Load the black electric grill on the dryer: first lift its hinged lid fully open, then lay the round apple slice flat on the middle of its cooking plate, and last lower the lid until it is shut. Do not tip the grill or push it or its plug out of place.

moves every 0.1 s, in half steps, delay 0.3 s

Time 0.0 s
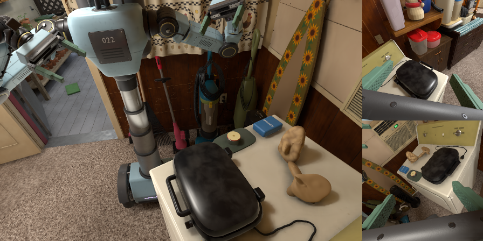C540 R414559390584552486470525408110e314583403 L525547415461544419423531555110e551590493

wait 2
L498498496498502501500
L494498492497504503500
L489496485496504506500
L487492479492506508500
L483490475489508511500
L481488469488510512500
L479486465486512514500
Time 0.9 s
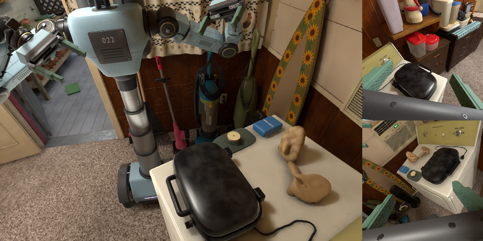C540 R414559390584552486470525408110e314583403 L523546412456540419423531557110e551590492

L476484462484512518500
L473484457482512520500e495518478
L474482454481510523500
L473480451480510526500
L474480448480508526500
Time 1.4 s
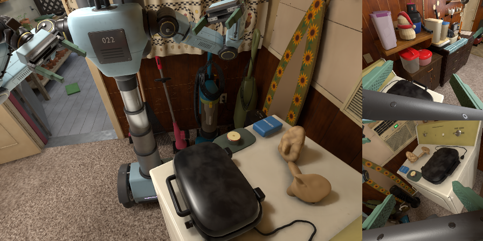C540 R414559390584552486470525408110e314583403 L517542402443521421425527561110e551592488

L476482447481506527500
L479484444480504530500e494516474
L482486440481502532500e494514474
L484490440483498533500e493514473
L485496437486496534500e492514471
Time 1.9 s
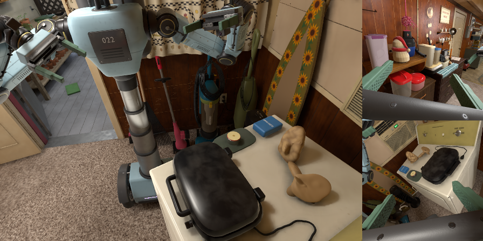C540 R414559390584552486470525408110e314583403 L510537387436491424424519562110e550596481

L487506436488492533500e491514469
L490514435492488532500e490514470
L492522434493486531500e491510469
L490532435497484529500e491508469
L490546435502480525500
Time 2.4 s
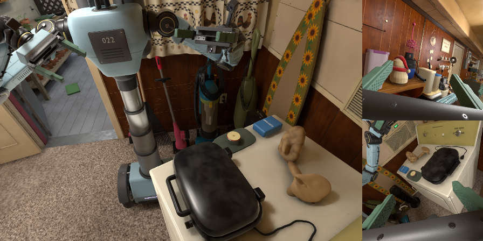C540 R414559390584552486470525408110e314583403 L507537370447463423417502556110e548599473

L490554439505478522500
L490562444507478521500e490508472
L490570450510476518500e488510470
L486578456514474512500e490504472
L487582464514474507500e493498473
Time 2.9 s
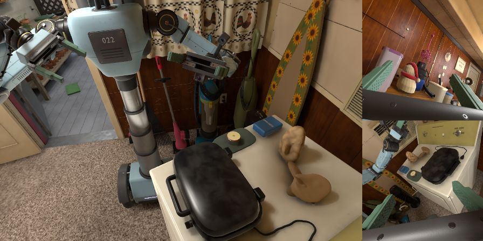C540 R414559390584552486470525408110e314583403 L504550352472454416410481540110e545601464

L488584470515474505500e496498474
L489586479517476504500e494498474
L490584487517476499500e494498476
L492580492518476497500e494498476
L493578499517478495500e493498479
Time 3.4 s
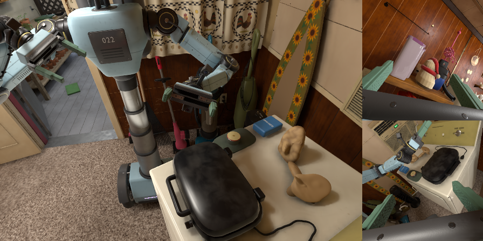C540 R414559390584552486470525408110e314583403 L501573343497465406406470514110e542602456

L495572504517480493500e494498481
L499566509514480492500e495498483
L500558511513482490500e496498484
L501552513513484490500e496496486
L501546513511486491500e496496486
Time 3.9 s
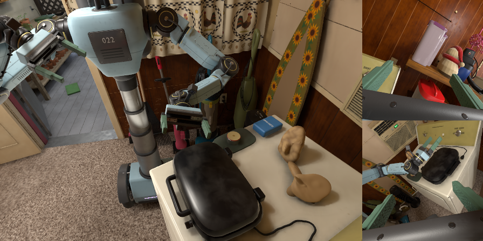C540 R414559390584552486470525408110e314583403 L499592343514478404404474492110e541602452

L501536513508488492500e495498489
L503530512506490493500e497498493
L502524510506492493500e498500494
L502514506505494496500e500500496
L502508504e501498497
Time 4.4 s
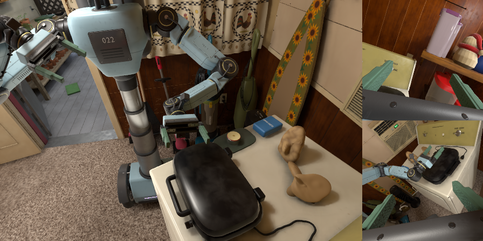C540 R414559390584552486470525408110e314583403 L500605347527486405404485475110e540601448

hold
hold
hold
hold
L498502496501498497500
L494502492503494492500
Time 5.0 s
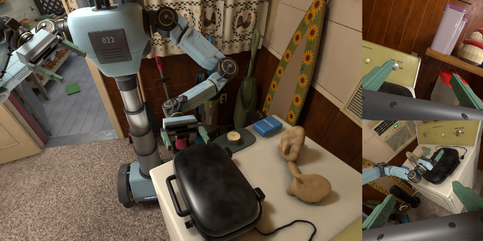C540 R414559390584552486470525408110e314583403 L500607347529487405405487472110e540601447

L491504484504488488500e472524486
L489508479506482484500e459534480
L484512476512478482500e449538476
L481516475518476480500e436542472
L477524477523472477500e426544472
L472530479531470476500e414542471
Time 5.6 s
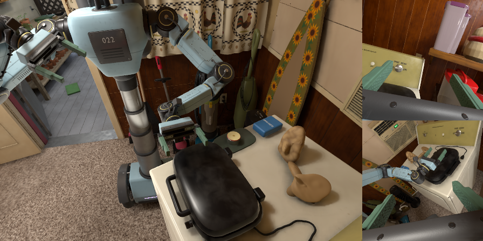C540 R414559390584552486470525408110e314583403 L498609344538488408408499462110e531608442

L465536484538472476500e407540474
L459544491545474477500e402536478
L454548500551476481500e397530482
L450550506552480485500e399522486
L446550512555486486500e405516490
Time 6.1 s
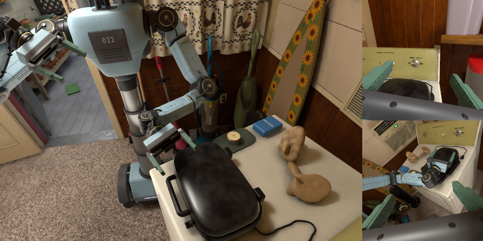C540 R414559390584552486470525408110e314583403 L490617338560503420424532444110e507619435

L446546516554492488500e413508495
L449542519549496493500e424504499
L454536519542498496500e435500501
L462528518533500497500e451500501
L475516513523500497500e468498500
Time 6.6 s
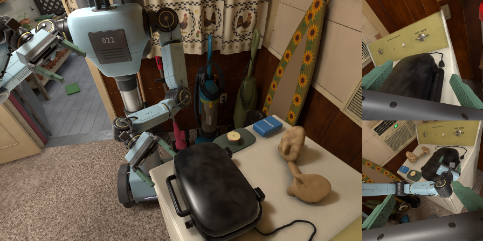C540 R414559390584552486470525408110e314583403 L478630340572528436437565457110e486622432

L487510505511500500500
L496502502503500501500
L500500500
hold
hold
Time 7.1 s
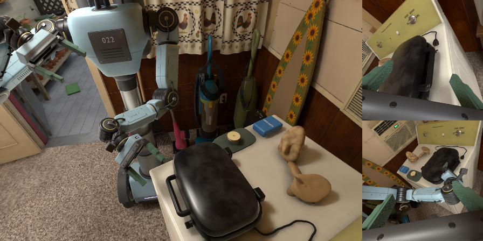C540 R414559390584552486470525408110e314583403 L469637344573542446439576476110e474622433

L507516495500500500460
L513536490500500500460
L522550484500502500460
L528556480500502500460
L537556474500502500460
L542548470500502500466
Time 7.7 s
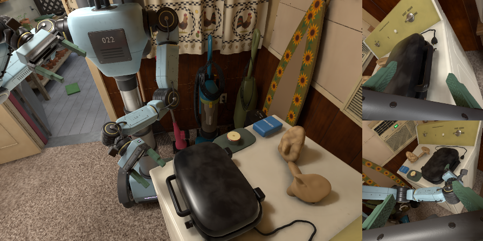C540 R414559390584552486470525408110e314583403 L471643342573542446439576476081e475622433

L540536470
L532524474
L526516478
L522512484
hold
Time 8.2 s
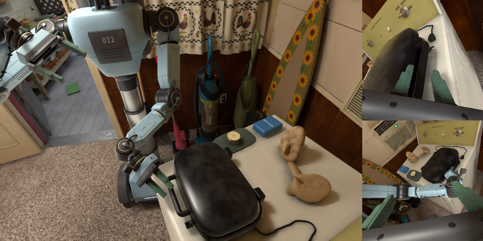C540 R414559390584552486470525408110e314583403 L482655335573542446439576477036e478620429

L504502498
hold
L500500500500500500480
hold
hold
hold
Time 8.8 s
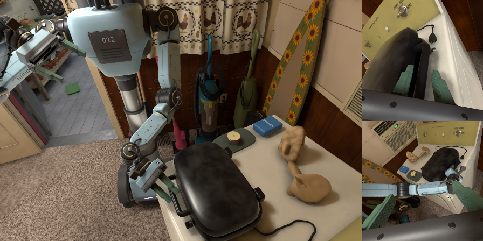C540 R414559390584552486470525408110e314583403 L485657333573542445439576477036e478619428

hold
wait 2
L498482501500500504500
L501462502499500507500
L505440502496500510500
L510424504494500511500
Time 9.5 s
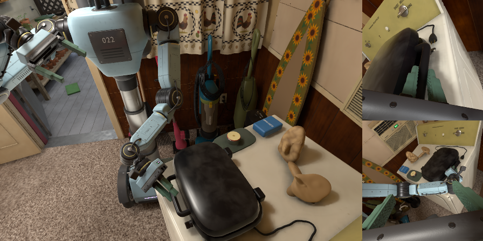C540 R414559390584552486470525408110e314583403 L485656333573542446439575477018e478619428

L519412509495502513500
L529406512495502515500
L539406516494500516500
L547410519493498514500
L557416522493498514500
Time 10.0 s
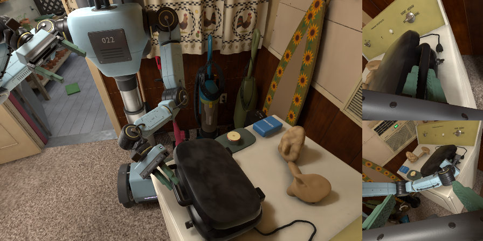C540 R414559390584552486470525408110e314583403 L487637334566549443430566474018e485621430

L564420523495500515500e556488500
L572426527495500515500e576478496
L576434527495498515500e595466499
L582442531495498515500e609456507
L588448530495500515500e614450518
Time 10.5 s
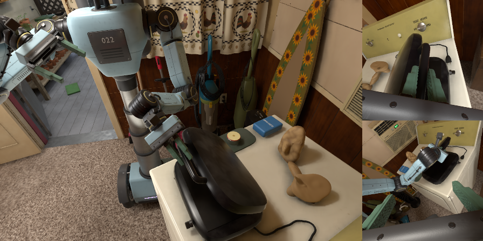C540 R413559390585552486470525408110e314583403 L501611339557556439419550470018e500618430

L592458533495500515500e613448531
L596466534496498517500e612442545
L599476535496498517500e599446556
L601482534496498517500e575464566
L599492535499500518500e554480568
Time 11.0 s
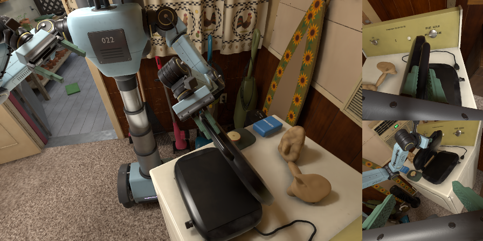C540 R413559390585552486470525408110e314583403 L522595348548559435412535467018e530604435

L596500532498500516500
L583508528497498514500
L572512522499500513500
L557514517500500511500
L549516514499500509500
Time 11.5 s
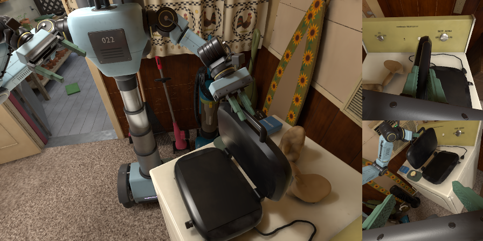C540 R414559390585552486470525408110e314583403 L545590356540562432409521465018e543598450

L539516510499500507500e521480539
L532516508500500506500e518480532
L526516506e509490522
L521514504500500504514
hold
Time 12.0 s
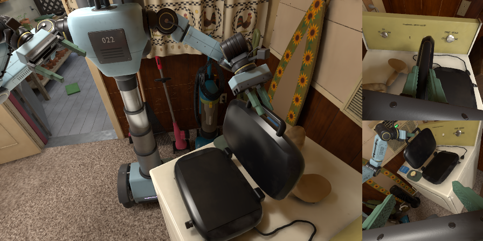C540 R414559390584552486470525408110e314583403 L558591361535563431407512465018e550593463

hold
hold
hold
hold
L502502499
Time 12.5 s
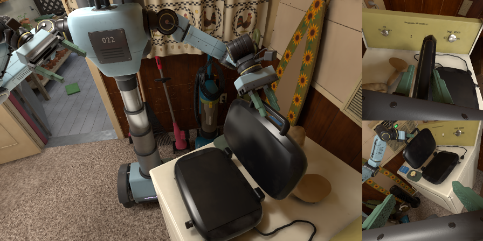C540 R414559390584552486470525408110e314583403 L561593362533564430407510465032e551593465

hold
hold
L494488516
L485474532
L478466546501500502500
L474468558502498504540e505496528
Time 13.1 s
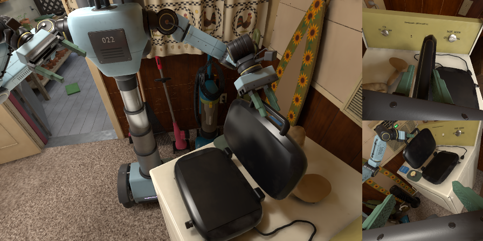C540 R414559390584552486470525408110e314583403 L560592363533564431407510465032e551593466

L473476576502498504540e497512540
L476488592503498503540e487528553
L488504602502498504529e470548564
L503520605502498506500e460550582
L514538602504496505500e454544597
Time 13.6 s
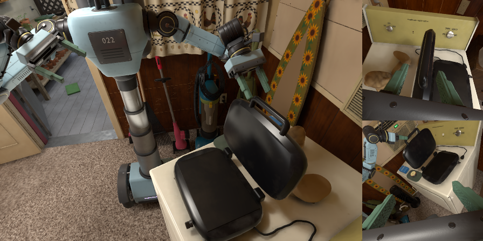C540 R414559390584552486470525408110e314583403 L554585379533565431407509464062e552592474

L520552596503496503500e447534607
L517568584502498504500e438526612
L511578573502498504500e436506617
L501590560502496504500e439484614
L491596547502496504500e441484592
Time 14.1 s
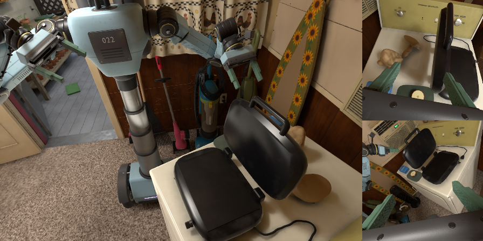C540 R414559390584552486470525408110e314583403 L556596408531567433408506462084e537605504

L480602534502498506500e437502563
L472602522502498506500e449500545
L468602511502496504500e456506529
L467602503502498504500e466510516
L467596494502498504500e483508505
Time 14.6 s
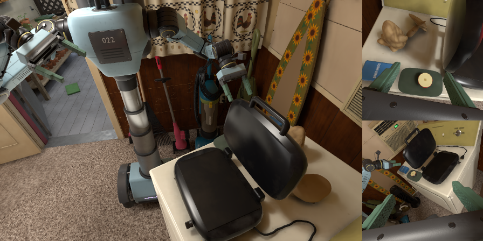C540 R414559390584552486470525408110e314583403 L553623419530570435408503460084e521604526

L474584489502498504500e503502497
L486566486502498504500e509506490
L495546487e512506486
L499524492e510500492
Le506498498
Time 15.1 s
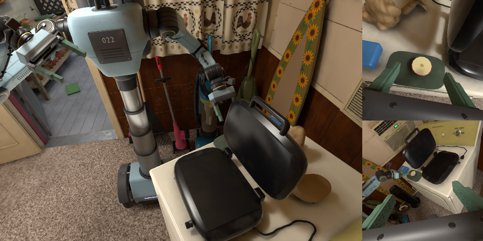C540 R414559390584552486470525408110e314583403 L546646418530571436409501458084e517605527

hold
hold
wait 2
L506518489
L513536475e519510473
L518544464e530508464
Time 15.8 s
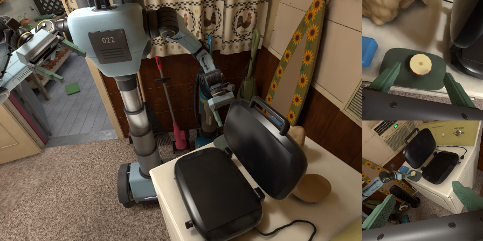C540 R414559390584552486470525408110e314583403 L546650417530571437409500458084e519606526

L517544463e527512461
L515538468e524508464
L510526478e524498475
L504512490e516496487
hold
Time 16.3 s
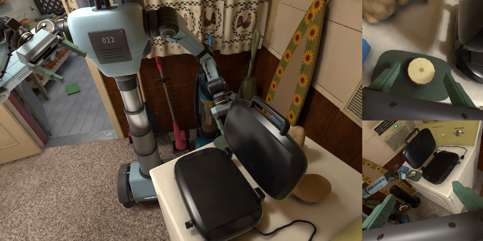C540 R414559390584552486470525408110e314583403 L550660409530572437409500458084e525609516

L500500500
L500500500500500500473
hold
hold
hold
